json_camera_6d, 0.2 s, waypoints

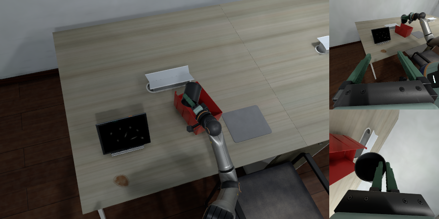R 101 -57 1359, -46 -59 67, -43 -51 -75, 8. L -240 469 899, 11 -56 82, 99 5 -10, 80. Camera 1372, 6 -53 -85
{"right": {"position": [0.101, -0.057, 1.359], "rotation": [-0.776, 0.630, 0.025, -0.434, -0.505, -0.746], "gripper": 0.008}, "left": {"position": [-0.240, 0.469, 0.899], "rotation": [-0.013, -0.830, -0.558, 0.993, 0.053, -0.102], "gripper": 0.080}}

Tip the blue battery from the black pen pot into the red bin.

{"right": {"position": [0.080, -0.044, 1.337], "rotation": [-0.777, 0.618, -0.118, -0.382, -0.612, -0.693], "gripper": 0.000}, "left": {"position": [-0.240, 0.469, 0.899], "rotation": [-0.013, -0.829, -0.558, 0.993, 0.053, -0.101], "gripper": 0.080}}
